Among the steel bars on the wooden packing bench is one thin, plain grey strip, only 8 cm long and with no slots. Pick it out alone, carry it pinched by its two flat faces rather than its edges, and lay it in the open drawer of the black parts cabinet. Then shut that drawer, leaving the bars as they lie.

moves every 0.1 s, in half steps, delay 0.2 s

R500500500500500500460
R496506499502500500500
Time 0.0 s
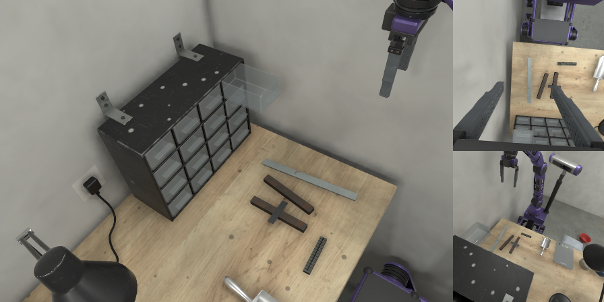C550 R565625390500600500439500420080e603605323

R488514498506498497500
R475530494511496492500
R462548490516494487500
R449562486524490484500
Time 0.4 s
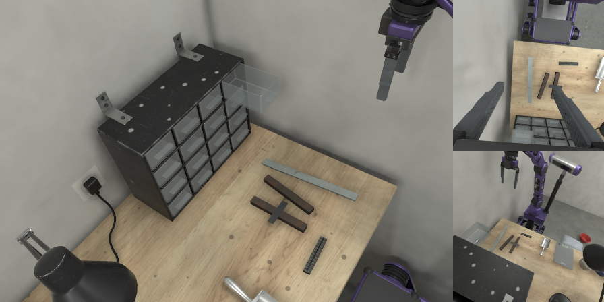C550 R563629389503600504441505420080e603605320

R441574483528488483500
R436582482530488485500
R438584482532486485500
R440584481532484485500
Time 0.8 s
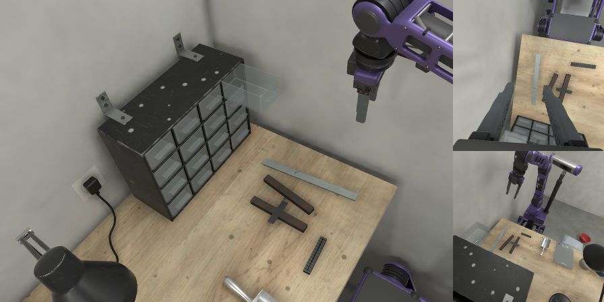C550 R551644386514596524449527418040e604603311

R440584481532484487500
R440584481533482489500
R442584481531482489500
R444584481531480491500
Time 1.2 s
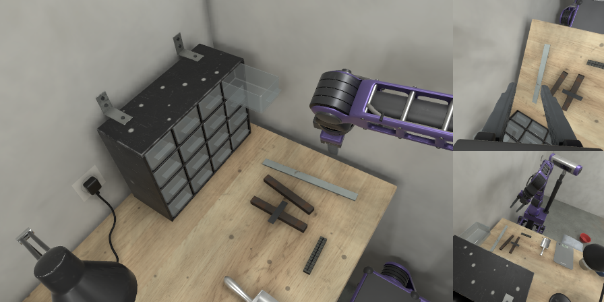C550 R538662382519586548463552423040e602603308

R444584479531478491500
R446584476531478491500
R446584478529478493500
R448584478530476495500
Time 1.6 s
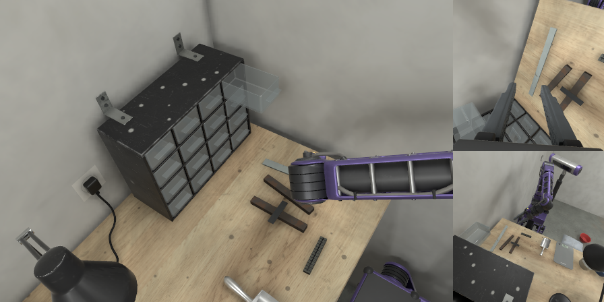C550 R524683377515569571481573434040e595604311

R450582478530474495500
R450582478528474496500
R450580478528474496500
R454576477526474496500
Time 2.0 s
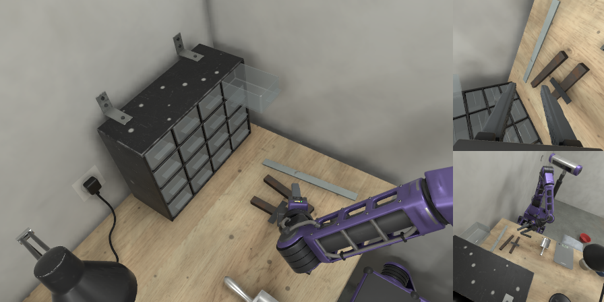C550 R514699372504553584493584447040e581609316

R460566480522476496500e426544520
R471548484516482499500
R480534491510488500500
R489518494506494499500
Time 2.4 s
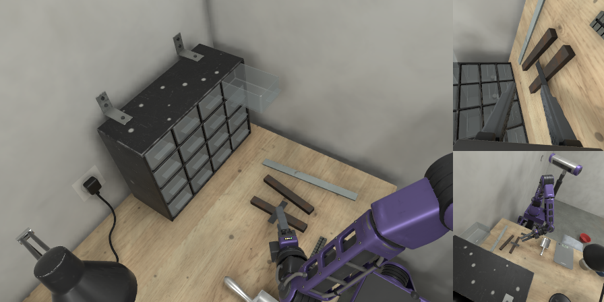C550 R506713368490539592503592461040e565618320

hold
hold
hold
hold
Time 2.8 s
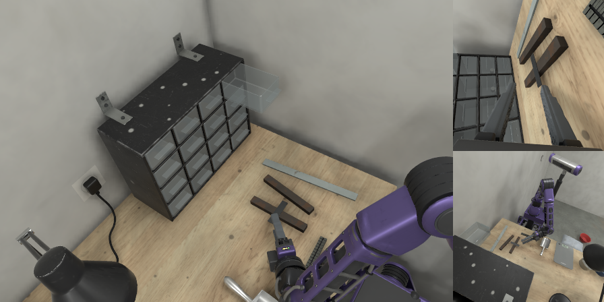C550 R504715367488537592505593464040e562620320

R499506504
R498514511
R495522517
R493524519
R493520521
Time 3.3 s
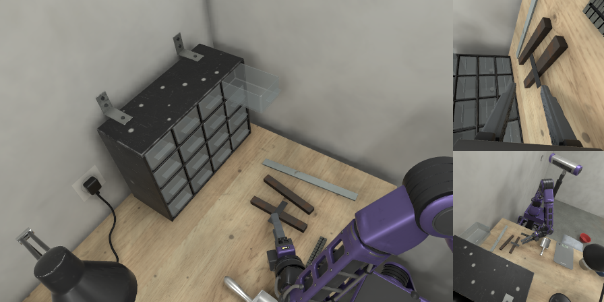C550 R504717369488537592505593464040e560622321

R496512523
R498506523
R497502521
R499500516
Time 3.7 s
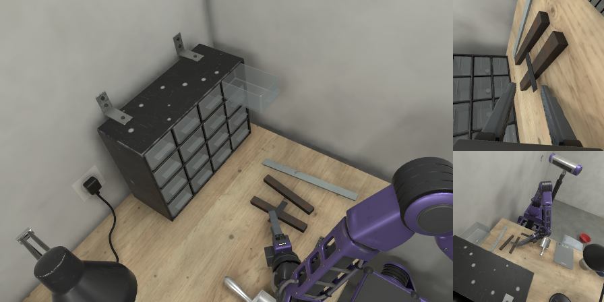C550 R503721373488537592505593464040e559624324

R498500512
hold
hold
hold
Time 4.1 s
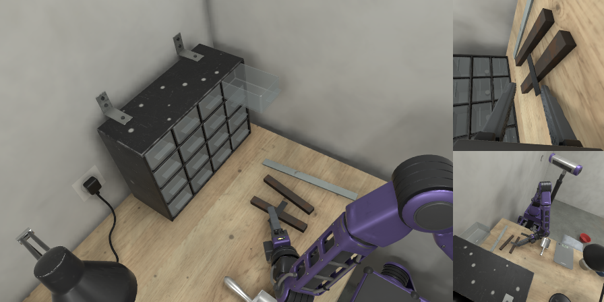C550 R502721376488537592505593464040e559624325

R500500500500500500460
hold
hold
hold
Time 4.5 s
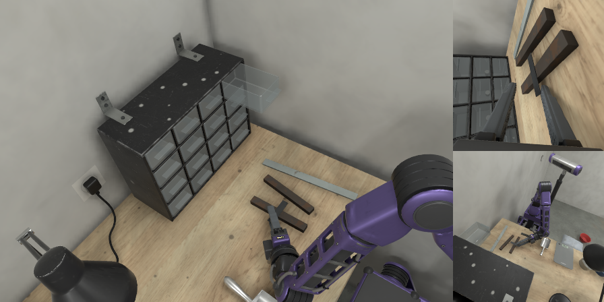C550 R502721376488537592505593464026e559624325

hold
hold
R500498500
R500496500
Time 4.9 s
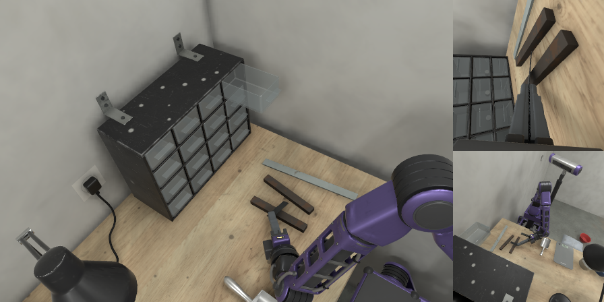C550 R502721376488537592505593464000e559624325

R500490500
R500486500
R498478502500498500500
R497466507500494498500
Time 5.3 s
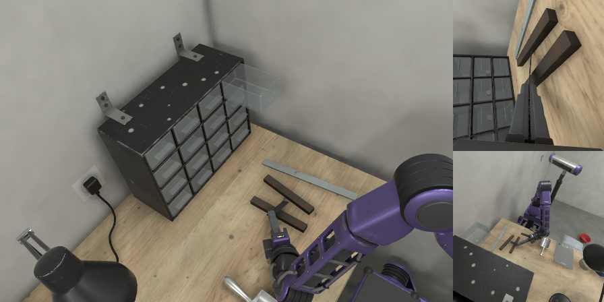C550 R502719376488537592505593463000e560623324

R492454513501488494500
R485448523501482492500
R481446531502476488500
R476444538502468486500
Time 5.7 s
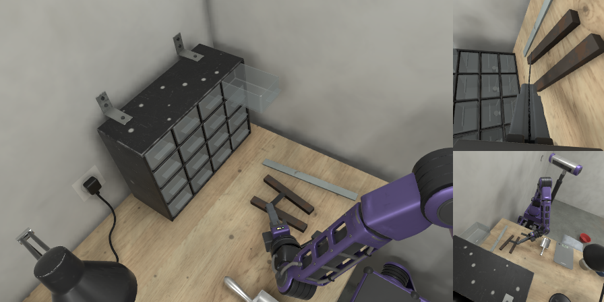C550 R500708380480537591513593465000e567618323

R476446540503466483500
R476444540503464483500
R475446536503464483500
R479446536505464483500
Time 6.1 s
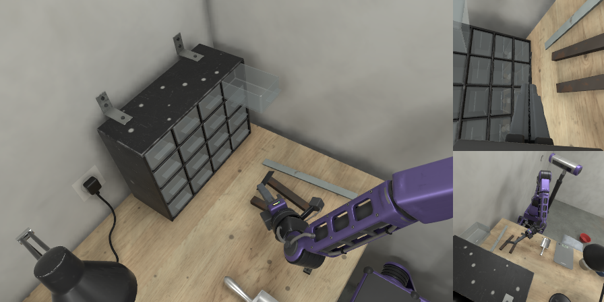C550 R495698388465539585530591471000e579611321

R483446533505464483500
R485446533505466483500
R487446531508466485500
R486446529508464485500
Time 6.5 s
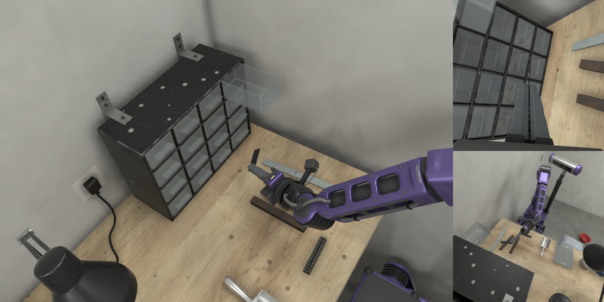C550 R492686395449541576548587485000e589607319

R490446528507466483500
R494446527509466482500
R494448523509466482500
R498446523509466482500
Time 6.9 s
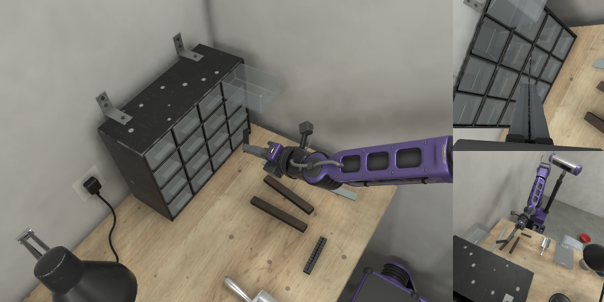C550 R489675401436544563560580504000e595605318

R497446519509466482500
R502446522509466482500
R503446520509466482500
R510448525511468482500
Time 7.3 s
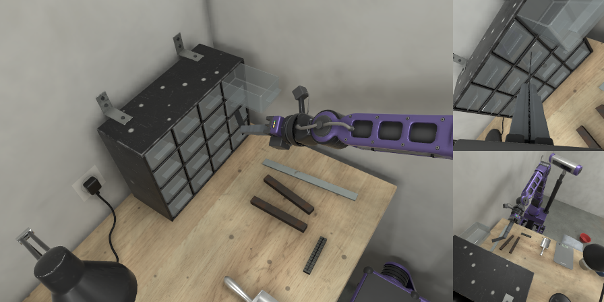C550 R489662407428550548567569528000e597605318

R514448526513468482500
R519450529513468480500
R524452537513470480500
R527460542513472480500
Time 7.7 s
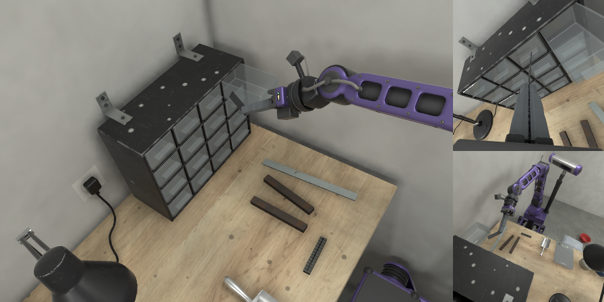C550 R493651413426557535567555550000e597606322

R530470548513472478500
R533482551512472476500
R532496549510474476500
R532508546509478478500
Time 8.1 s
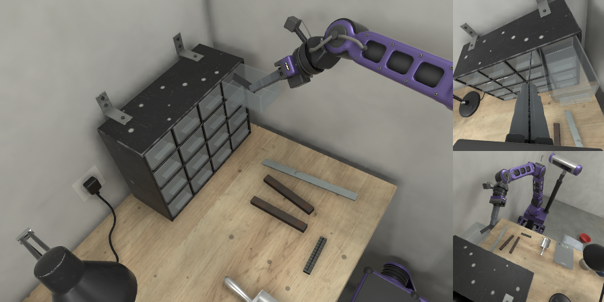C550 R499646422430566527563540566000e593610332

R526514534505484483500
R518514523504490487500
R508510511503494491500
hold
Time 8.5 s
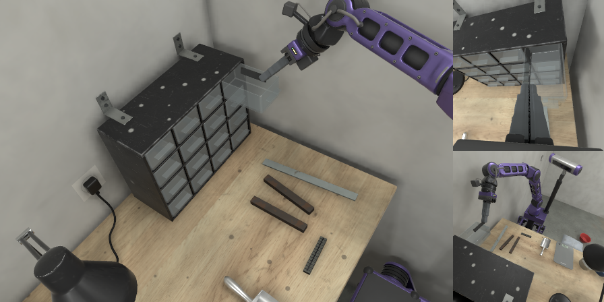C550 R505648430436574522559529575000e590615341

hold
R500500500
hold
R498504502
R493512505e486506502
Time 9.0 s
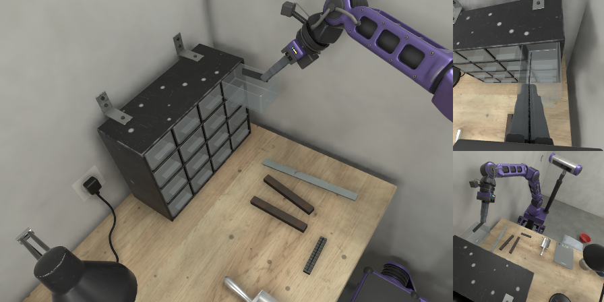C550 R505648430437575521559527576000e589615342

R486524512e475512506
R477536520
R472546525498500500500
R470550527
